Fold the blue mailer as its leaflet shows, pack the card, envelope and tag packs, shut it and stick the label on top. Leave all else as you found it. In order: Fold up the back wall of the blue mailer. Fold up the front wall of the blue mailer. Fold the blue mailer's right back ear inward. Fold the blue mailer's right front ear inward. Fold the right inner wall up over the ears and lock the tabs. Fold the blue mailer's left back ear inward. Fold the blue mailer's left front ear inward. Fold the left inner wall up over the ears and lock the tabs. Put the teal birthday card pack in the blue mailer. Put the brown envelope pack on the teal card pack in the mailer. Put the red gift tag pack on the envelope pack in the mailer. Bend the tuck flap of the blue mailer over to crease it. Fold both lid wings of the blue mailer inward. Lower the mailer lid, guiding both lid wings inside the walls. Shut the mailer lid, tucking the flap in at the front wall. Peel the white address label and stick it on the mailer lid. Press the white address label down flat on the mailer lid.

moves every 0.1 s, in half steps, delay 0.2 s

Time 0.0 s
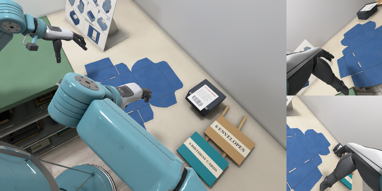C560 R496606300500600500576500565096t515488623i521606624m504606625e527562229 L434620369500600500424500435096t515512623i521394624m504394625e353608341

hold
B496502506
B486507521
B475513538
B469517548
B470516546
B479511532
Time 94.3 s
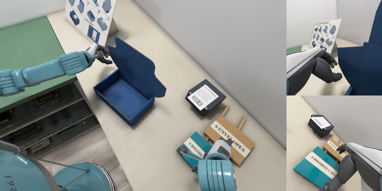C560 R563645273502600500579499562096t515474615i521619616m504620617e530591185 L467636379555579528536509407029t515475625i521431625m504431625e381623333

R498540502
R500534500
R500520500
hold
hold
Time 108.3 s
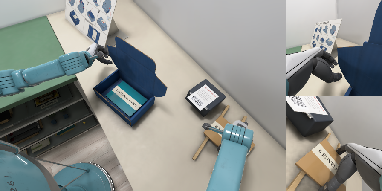C560 R594657292511598487576500565096t516479617i521611621m504614621e528596224 L467636378555579528536509407029t515475625i521431625m504431625e381623333

Rt499505501i500493503
hold
hold
R497492496 L498496502500504498500t500502500i500498500m500498500
R497478496 L496492503499506494500
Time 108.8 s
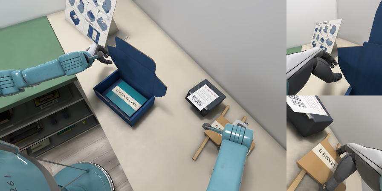C560 R595656292512598487576499565096t515481618i521612621m504613622e528596224 L467636378555579528536509407029t515475625i521431625m504431625e381623333

R500466500 L495488503499508494500
R496464499 L495488503501510494500
R471472487502492502500e514492448 L495488503500510492500
R444484473507484503500 L493488504498510492500
R416488468509482504500 L492488502498510492500
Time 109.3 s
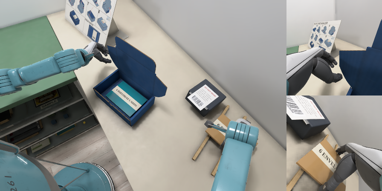C560 R594651291510598486576501565096t515481618i521612621m504612623e530594222 L467634379559577525530507405033t515477625i521429625m504429625e377623334

R397486476509484506500t501504502i499492503m500498500 L493486504498510492500
R386486490509486504500 L493486505498512490500
R384484503509490502500 L493484505500512490500
R382484513508492500500 L491486504500512490500
R384484523508496498500 L491486504498514490500
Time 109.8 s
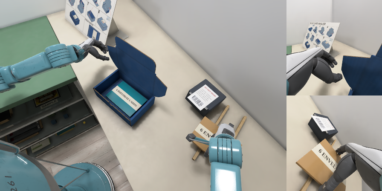C560 R569646286510599496566497575096t516481619i521612621m504612623e531595197 L465630380568571517520504402033t515477625i521429625m504429625e369622335

R387484535507498496500e495516515 L491484506498514490500
R390482542509500494500t498505501 L493484505498514490500
R394480550509502492500 L493484505498514490500e467484511
R394480554509502492500 L491484506500514490500e467482511
R398480559510502490500 L491482506500512490500
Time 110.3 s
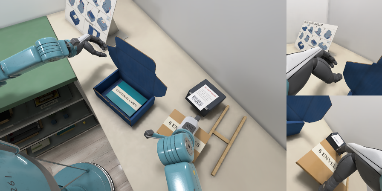C560 R539642294514599504564488576096t516481619i521612621m504612622e529601203 L463626380576565507508501400033t515477625i521429625m504429625e360619337

R400482563510502488500 L493484504498512490500
R403480566509504486500 L495486503498512490500
R406480570511504484500e455524601 L493488505498512490500
R409480573511504484500e449516602 L493488505498510492500
R411480575511502484500e441512602 L493488504500510492500
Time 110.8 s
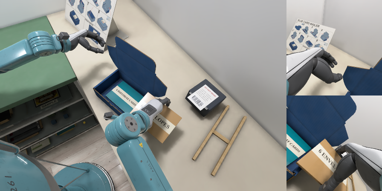C560 R516637309523597511564476573096t515481619i521612621m504612622e522610221 L462621381581559499498500400033t515477625i521429625m504429625e355616339

R415480574511502484500e436506596 L495490503500510492500
R421482573511502482500e432498589 L495490503498508492500
R430482567511504484500e436492576 L496488503499508494500
R442486555509502486500e443490560 L495490503499508494500
R466490533507500493500
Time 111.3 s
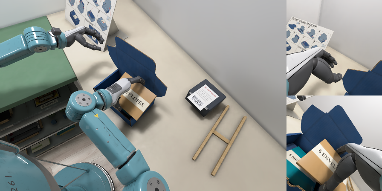C560 R493632329539590520561459567096t515481619i521612621m504612622e506612247 L460618382585552491489500401033t515477625i521429625m504429625e350613340

hold
hold
R502502498500500500500
hold
R500504502
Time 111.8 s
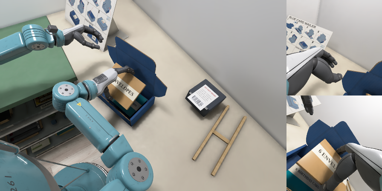C560 R486629336545586524559452565096t515481619i521612621m504612622e498611255 L460617382586550487486500401033t515477625i521429625m504429625e348611340

R505518507498500502500
R508536511495500505500
R508546509
R503548505
R500548502
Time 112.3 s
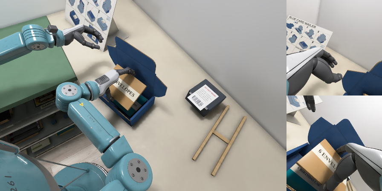C560 R487635338543588521560454566096t515481619i521612621m504612622e497612254 L460617382586550487486500401033t515477625i521429625m504429625e348611340

R500548500498498500500
R500546500493498505500e497508495
R500540500490500510500e498502498
R500524500
hold
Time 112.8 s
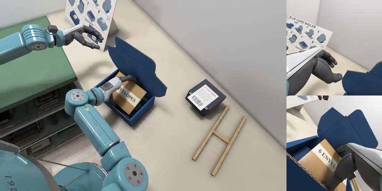C560 R487647338542589520560457567096t515481619i521612621m504612622e495615252 L460617382586550487486500401033t515477625i521429625m504429625e348611340

L500500500
hold
Rt501503501i500495502
Rt500501501i500498501m500499500
Rt500499500i500501500m500501500
Rt498499499i500501499m500502499
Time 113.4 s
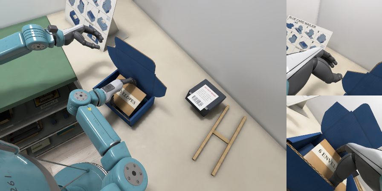C560 R487650338539591517562461568096t516481619i521612621m504612622e495616252 L460617382586550487486500401033t515477625i521429625m504429625e348611340

Rt500498499i500502499
Rm500502499
Rt501498499m500501499
Ri500503498
hold
Rt500497499
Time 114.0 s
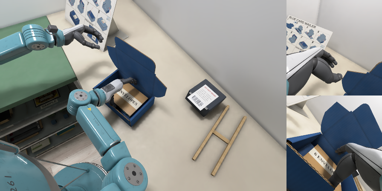C560 R487650338539590517562461568096t516480618i521613621m504615621e495616252 L460617382586550487486500401033t515477625i521429625m504429625e348611340

Rt499497498i500503498
Ri500504498
Rt497498498
Rt498498498
Rt500498499
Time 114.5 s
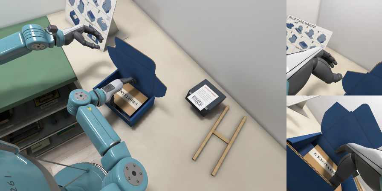C560 R487650338539590517562460568096t516478618i521613620m504615621e495616252 L460617382586550487486500401033t515477625i521429625m504429625e348611340

Ri500504498
hold
Rt502498499
Rt500498500i500497502m500497502
R500494500t499506504i500494503m500495503
R500488500504500497500t499510506i500493504m500495503
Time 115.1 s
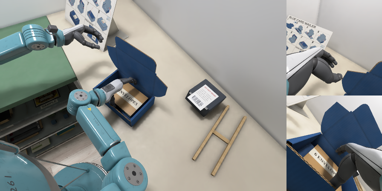C560 R487650338539590517562461568096t516478617i521614620m504614621e495616252 L460617382586550487486500401033t515477625i521429625m504429625e348611340

R500484500505500495500i500494503m500494503
R500486500505500495500t500502500i500494503
R500486500504500497500t500506501i500493503m500495502
R500482498504500497500t500501500i500499500m500499500
R497460495t500502501i500502499
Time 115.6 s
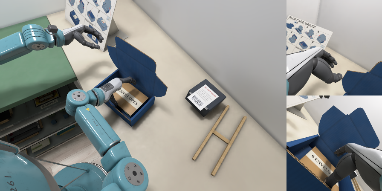C560 R487646338542589520561456567096t515487622i521603625m504606626e495615252 L460617382586550487486500401033t515477625i521429625m504429625e348611340

R495438493502500498500
R493424493e513474516
R493430493t500499500e512472518
R495456495
hold
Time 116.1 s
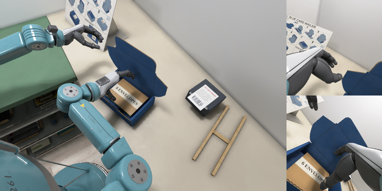C560 R486632337543588522560454566096t515489623i521605624m504606625e497612254 L460617382586550487486500401033t515477625i521429625m504429625e348611340

hold
R500500500
Rt500502500m500497500 L500496500502502502500
Rt500507501i500495501m500491500 L501482504512508508500
Rt500509501i500491501m500489500 L502464508521514514500
Rt500509501i500492501m500495500 L502450510531518520500
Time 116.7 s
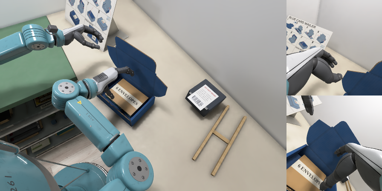C560 R485629336543588522560455566096t515488623i521605624m504605625e498610255 L460616382585550487485500401033t515477625i521429625m504429625e348611341

Ri500494500m500496500 L504442511535522524500
Rt500505501i500497501 L504438511540526527500
Rt500501500i500498500 L504436511540526527500
L502436512540526527500
L504436509540526527500
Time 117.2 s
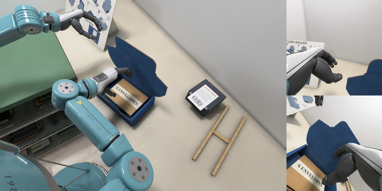C560 R485629336543588522560455566080t515500624i521595625m504595625e498610255 L460604385572569490466523409033t515477625i521429625m504429625e349599349

L504436509542526528500
L504438509542526528500
L504440509540524527500
L504442509538524525500
L504448507533522522500
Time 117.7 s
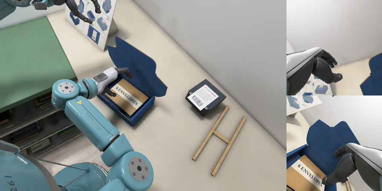C560 R485629336543588521560455566080t515500624i521594625m504594625e498610255 L460587388549587507436542435033t515477625i521429625m504429625e356584356

L503458505528518519500
L503476504516510511500
hold
hold
hold
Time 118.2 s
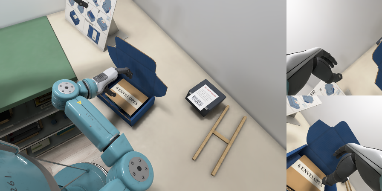C560 R485629336543588522560455566080t515500624i521594625m504594625e498610255 L461576390537590521421543456033t515477625i521429625m504429625e361578358

B500498496
B500491485
B499482469
B498473454
B498466442
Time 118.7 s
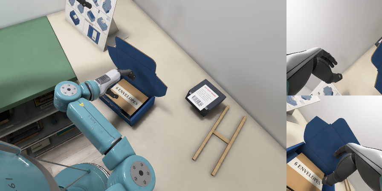C560 R490629332544588520562455564080t515500624i521594625m504594625e500610253 L466577388538590520420543458033t515477625i521429625m504429625e364578357

B497461434
B497460431
B497461433
B497465439
B498470448
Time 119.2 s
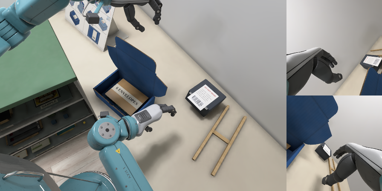C560 R528629290547588508576455546080t515500624i521594625m504594625e517610209 L520576349542590509412543480033t515477625i521429625m504429625e415578346

B499478461
B499487477
B500495492
L495500505
hold
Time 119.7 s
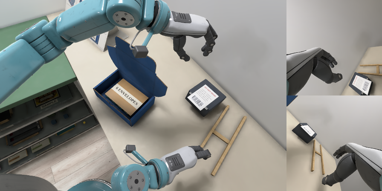C560 R542629266548588503582455536080t515500624i521594625m504594625e521610187 L541576326542590504410543492033t515477625i521429625m504429625e437578336

hold
hold
hold
hold
R502508461500500508500
R507514421500502518500
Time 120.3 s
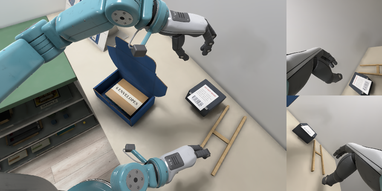C560 R542629267548588502581455536080t515500624i521594625m504594625e521610188 L541576327543590504410543491033t515477625i521429625m504429625e436578337

R514516395499502525500
R517516391498500529500e522512396
R518518386498502531500e518504386
R518520384498502531500e509500382
R518528386498502531500e499498382
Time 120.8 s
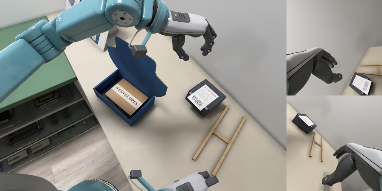C560 R544633244530595501589472536080t515500624i521594625m504594625e526614163 L541576326543590504410543492033t515477625i521429625m504429625e436578337

R518538396498500531500
R516548415498500529500
R512550436497502525500
R505534466499502515500
R502512489
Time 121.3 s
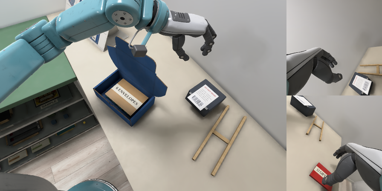C560 R547641219505600500593495536080t515500624i521594625m504594625e524613139 L541576326543590504410543492033t515477625i521429625m504429625e436578337

hold
hold
hold
hold
R500526502
R500550502500502502500
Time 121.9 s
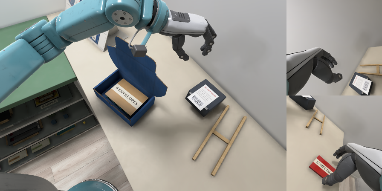C560 R547645215499600500594501535080t515500624i521594625m504594625e523613134 L541576326543590504410543491033t515477625i521429625m504429625e436578337

R498552500
R500542500
R500536500
R500530500
R500518500
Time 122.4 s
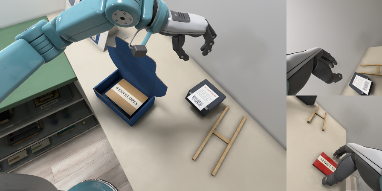C560 R548656215498600500594502534080t515500624i521594625m504594625e519617134 L541576326543590504410543492033t515477625i521429625m504429625e436578337

hold
hold
Rt500503500i500497500m500497501
Rt500509500i500491500m500491501
Rt500512500i500487500m500487500
Rt500512500i500488500m500488500
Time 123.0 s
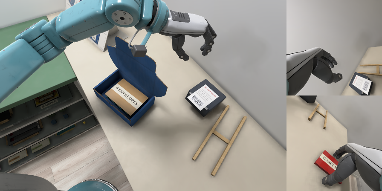C560 R548659215499600500594501534078t515500624i521593625m504593625e518617134 L541576326543590504410543492033t515477625i521429625m504429625e436578337

Rt500511500i500488500m500488500
Rt500505500i500499500m500489500
Rt500502500i500498500m500501500
Rt500507500i500497500m500501500
Ri500496500
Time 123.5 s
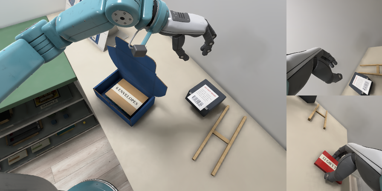C560 R548659215499600500594501534054t515511625i521580626m504580625e518617134 L541576326543590504410543491033t515477625i521429625m504429625e436578337

Rt500509499i500494499m500498499
Ri500493499
Rm500497500
R498504498498500500500
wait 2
R498490498
R498476498e513488502
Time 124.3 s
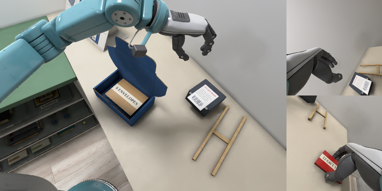C560 R548659215499600500594501534054t515512624i521581625m504581625e518617134 L541576326543590504410543491033t515477625i521429625m504429625e436578337

R500464500
R501460504
R499454527
R496450552500498500500
R493446577
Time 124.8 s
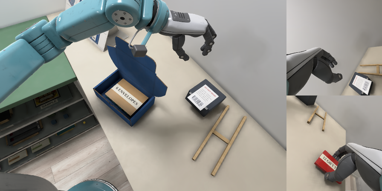C560 R547651216499600499594501534054t515512624i521580625m504581625e522615137 L541576326543590504410543492033t515477625i521429625m504429625e436578337

R492446593500498500500
R491450606500496500500e521484614
R490456612e515478615
R489466616502498498500e503474616
R489476618502498498500e492474612
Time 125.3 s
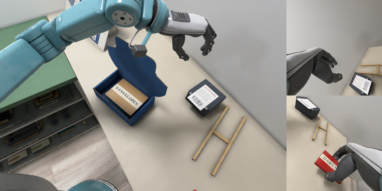C560 R545638239499600499593502536054t515512624i521580625m504581625e527612164 L541576326543590504410543491033t515477625i521429625m504429625e436578337

R493486618502496498500e484472605
R496496613e479472598
R500508600502496500500e480468582
R504516579e487464560
R505514544502498498500e494476532
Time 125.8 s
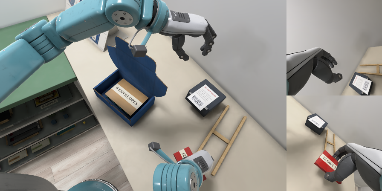C560 R543634270499600499592501539054t515512624i521580625m504581625e523604191 L541577326543590504410543491033t515477625i521429625m504429625e436578337

R503506516t502508500e500492508
hold
hold
B500501501
B499503509
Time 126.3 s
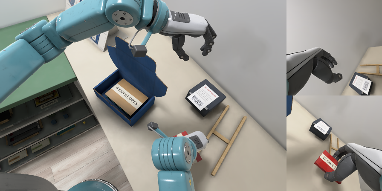C560 R544635278500600500592500540054t516512625i521580625m504581625e522601196 L541576326543590504410543492033t515477625i521429625m504429625e436578337

B498508522
B497513538
R496500503t499508499 B496517551
B495521561
B494523567
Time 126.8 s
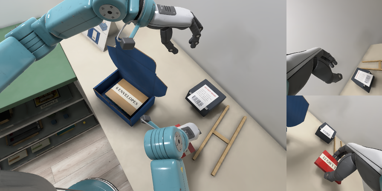C560 R534636291500600500588500547054t516512625i521580625m504581625e519601210 L528576339542590508411543484033t515477625i521429625m504429625e418578341

B494524570
B494523568
B494521562
B495517553
B497513540
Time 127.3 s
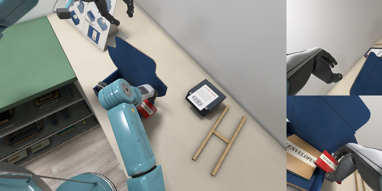C560 R503636322500600500575500566054t515512624i521580625m504581625e508601237 L485576368539590517417543464033t515477625i521429625m504429625e383578345

B498509526
hold
hold
hold
hold
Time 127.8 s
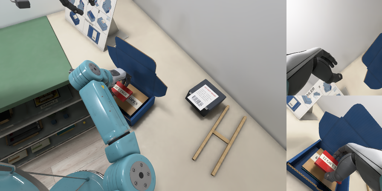C560 R482636337501600500565500576054t515512624i521580625m504581625e498601253 L458577379537590522423543453033t515477625i521429625m504429625e360578343

hold
hold
hold
L499518504488492492500
L497536507478486484500
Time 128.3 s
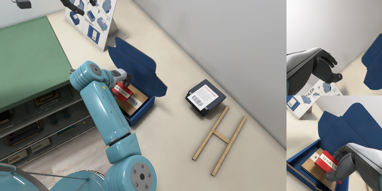C560 R483636336500600500566500575054t515512624i521580625m504581625e499601252 L459576379537590522423543454033t515477625i521429625m504429625e360578343

L496552511469480480500
L498562513465478476500
L499570515462476473500
L497574515462476471500
L496574513460476471500
